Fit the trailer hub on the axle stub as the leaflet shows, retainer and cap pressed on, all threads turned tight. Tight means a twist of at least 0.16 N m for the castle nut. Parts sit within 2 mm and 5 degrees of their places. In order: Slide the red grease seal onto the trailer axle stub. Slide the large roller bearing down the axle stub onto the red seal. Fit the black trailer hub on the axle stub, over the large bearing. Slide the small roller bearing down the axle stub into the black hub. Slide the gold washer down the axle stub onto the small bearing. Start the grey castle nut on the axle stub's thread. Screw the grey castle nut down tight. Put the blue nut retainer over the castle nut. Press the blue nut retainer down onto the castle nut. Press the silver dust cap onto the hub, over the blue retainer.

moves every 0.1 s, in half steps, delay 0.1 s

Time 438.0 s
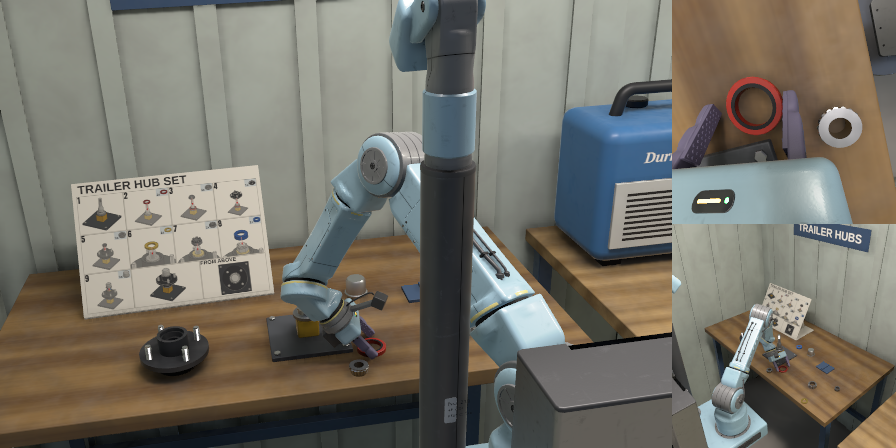C524 R508695545561579502503500400064e518589518

R500500500500500500460
R500500500500500500490
R500500500500500500490
R500494500500500500490
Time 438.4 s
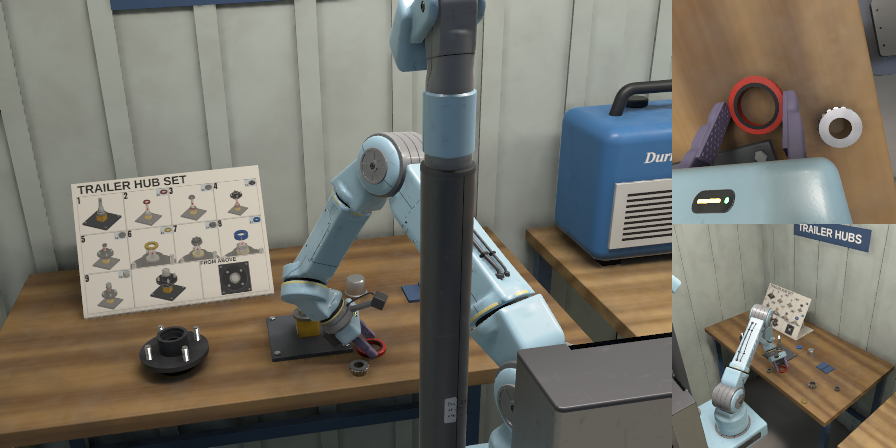C524 R508695545561579502503500400056e518589518

R500484500
R498466500
R491444502
R482426507
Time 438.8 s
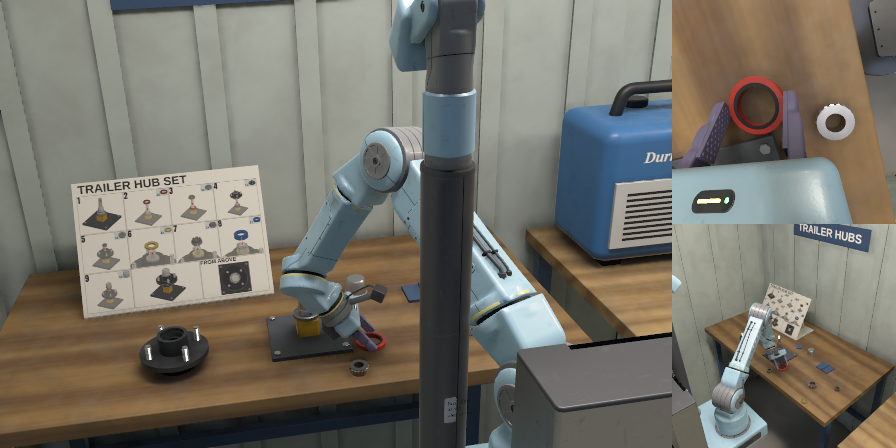C524 R508689545561579502503500400056e519587516

R473416513
R466410516e507472475
R464408516e504476476
R462408517
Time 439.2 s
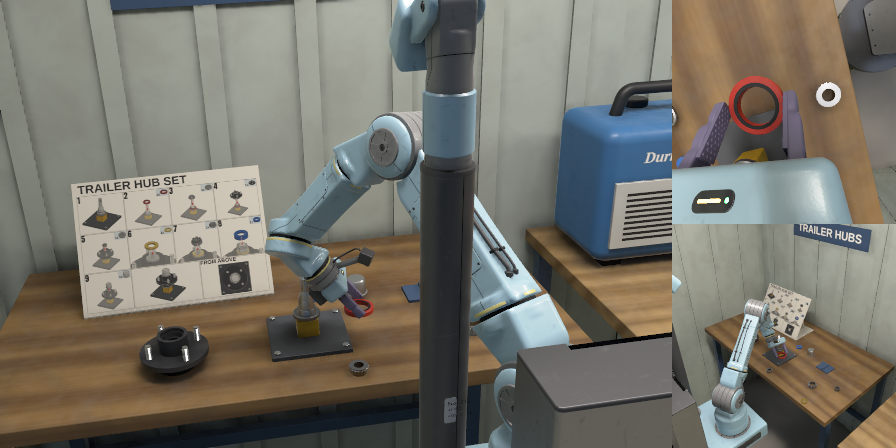C524 R502670548561579502503500400056e521579510

R460412519
R449422523
R436440529500500498500
R427466533
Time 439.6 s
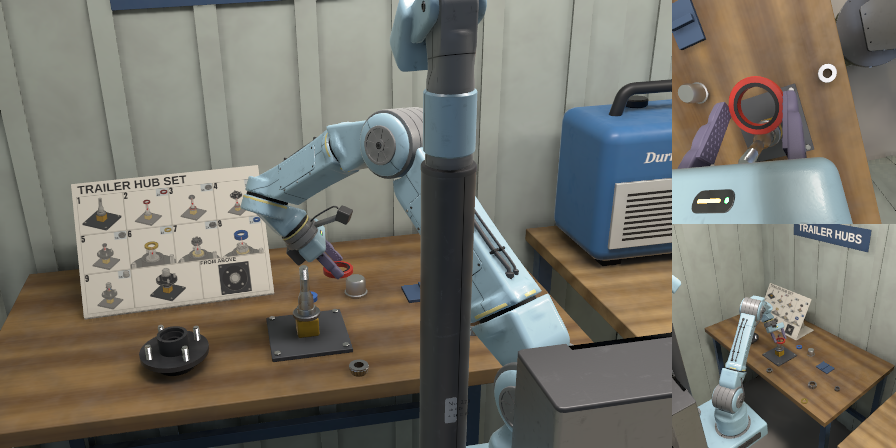C524 R492652552561579502503500400056e519577505

R427494533
R442510528
R462512519
R480506508
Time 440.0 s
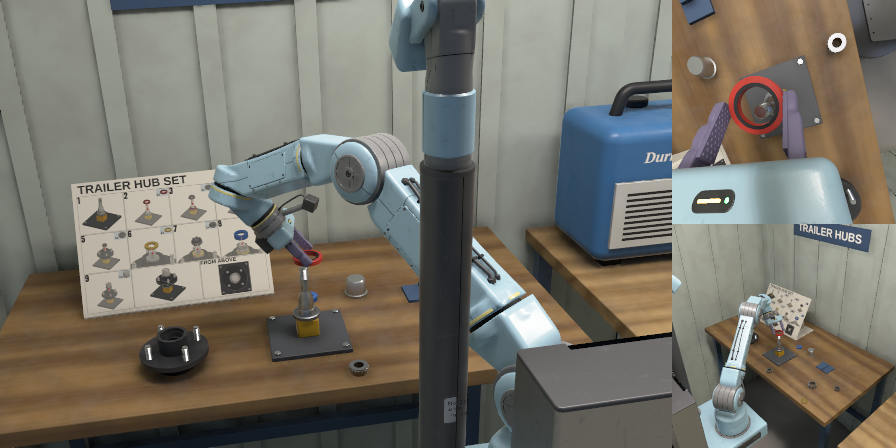C524 R478650559562579501503500400056e507587508

hold
hold
hold
hold
R500514502
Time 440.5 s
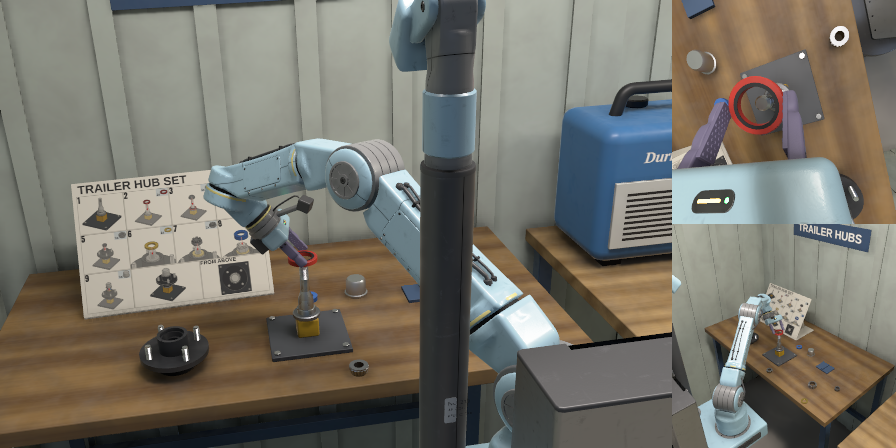C524 R476651559562579502503500400056e505590508

R499530504
R502554502
R502574500
R500584500
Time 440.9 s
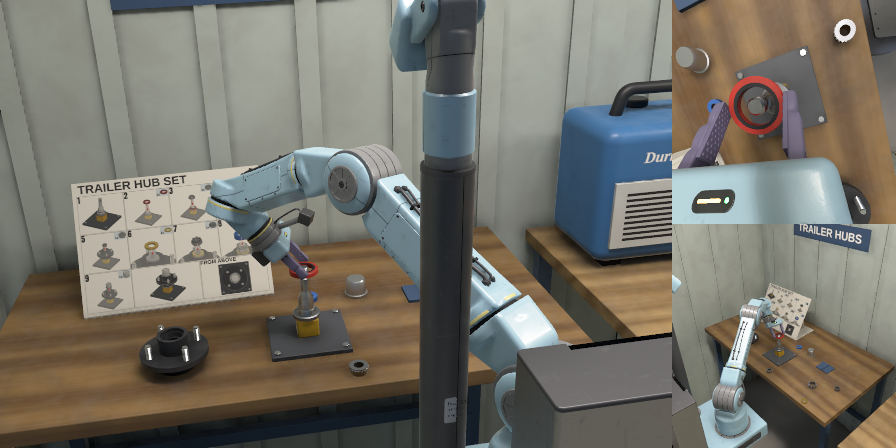C524 R476660560562579502503500400056e505592510

R498580500
R500564498e498528520
R500546500
R502534500
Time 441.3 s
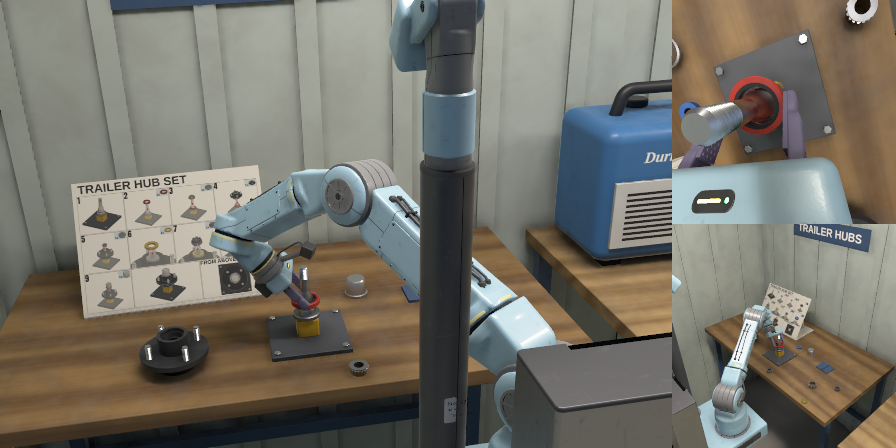C524 R476675560562579502503500400056e503599514

R500530500
R504526501
R504524499
R506522499
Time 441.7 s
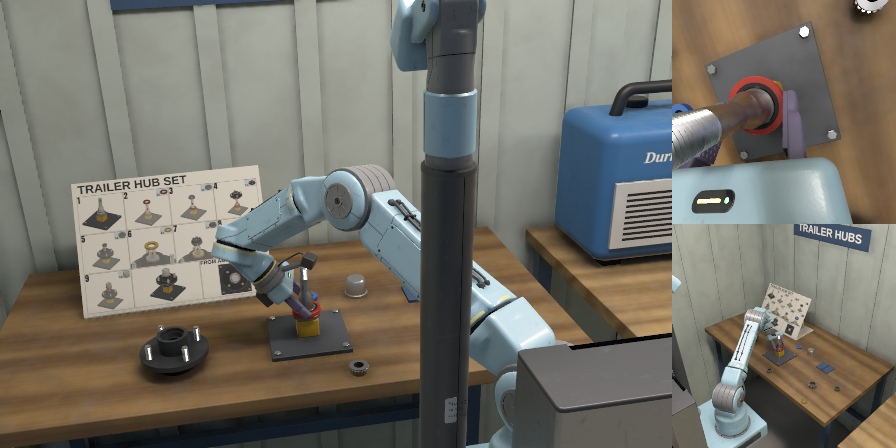C524 R476680560562579503503501400056e503602516

R504520499
R502512498494500501500
R500504498
R500502500
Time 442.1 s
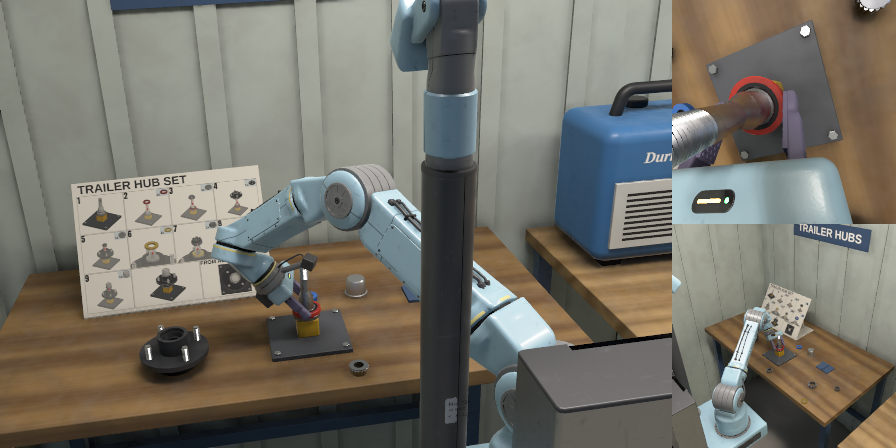C524 R476680560562579504503503400056e502602516

hold
hold
R500502500496500499510
hold
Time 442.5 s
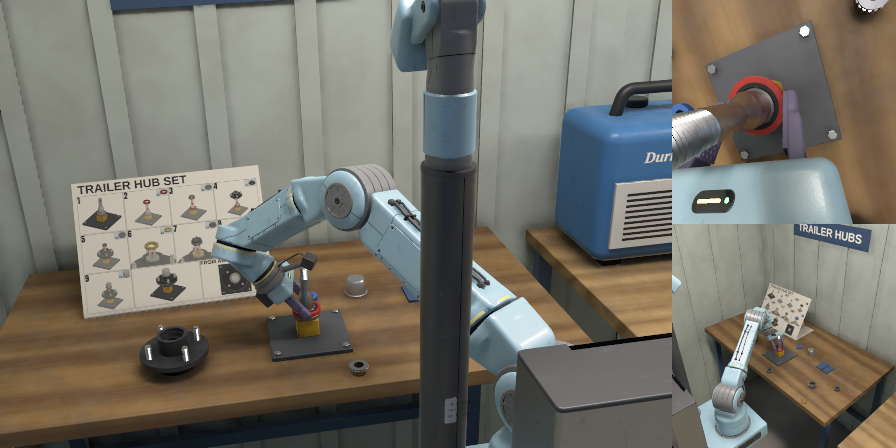C524 R476680560562579503502501400057e503602516

R500502500
hold
R500498500
R492488499
R484476497500500502500
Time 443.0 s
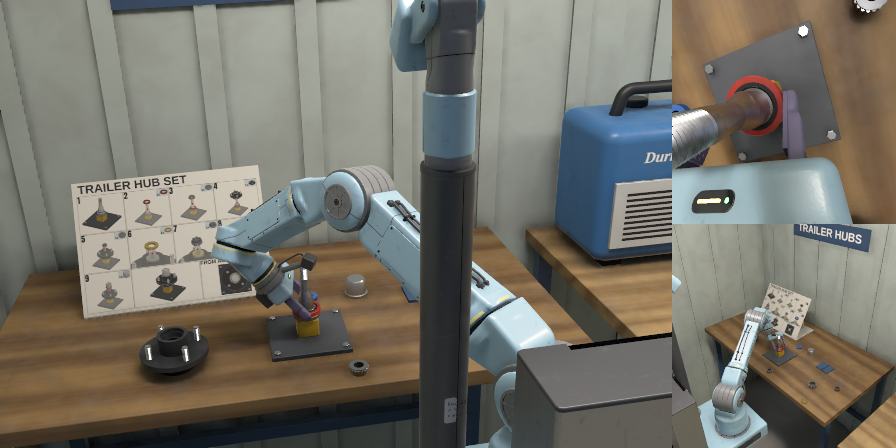C524 R476680560562579501502500400067e502602516

R483452493501500504500
R495432493501500506500
R529424495500502510500
R565428502499504516500
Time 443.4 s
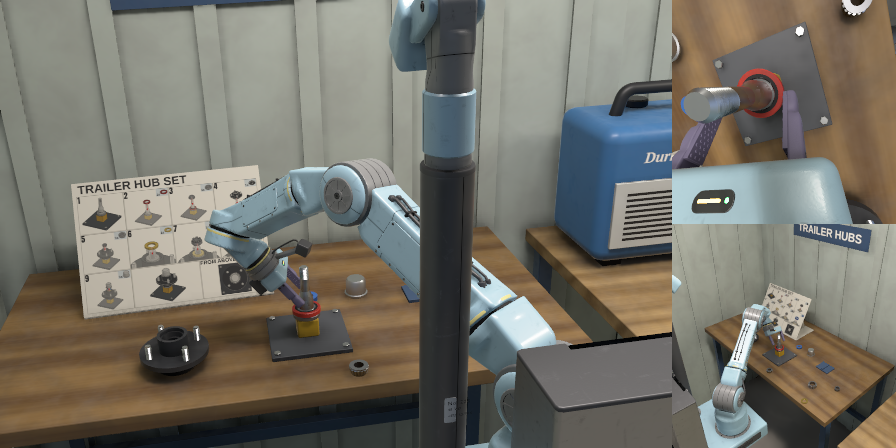C524 R474670559560580502502500400067e503597513

R587440504499504518500
R595456504498504520500
R599482502500504522500e605434493
R605506504500506522500
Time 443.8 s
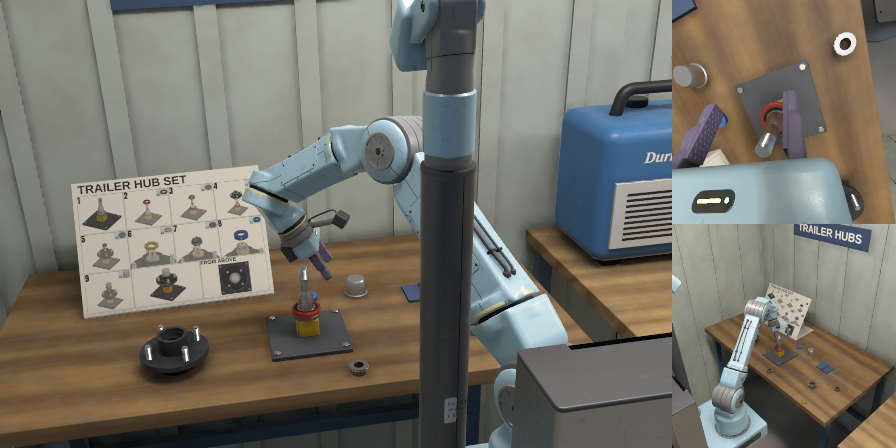C524 R491657559549587500500500400067e522579510

R605530504500506522500
R597542504500504522500
R597546504500504520500
R599548504500504520500
